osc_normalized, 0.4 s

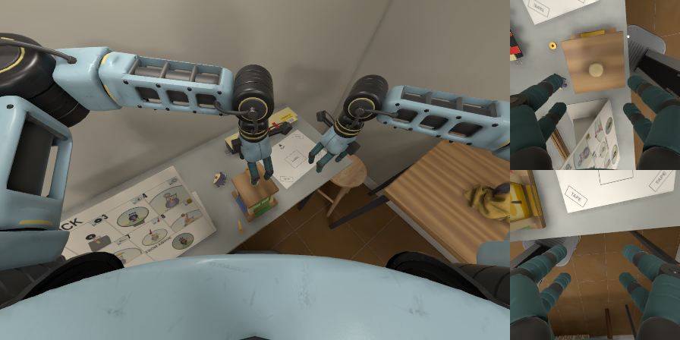R 412 -220 225, 0 0 -100, 49 -87 0, 60, tips 19 -38 131, 19 38 131, -19 38 131, -19 -38 131. L 363 1 270, 1 0 -100, -93 -38 -1, 70, tips 19 43 131, 19 -43 131, -19 -43 131, -19 43 131. Base. Head 0 60. Camera 120 -1 669, 50 0 -87, 0 -100 0

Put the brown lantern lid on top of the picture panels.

done
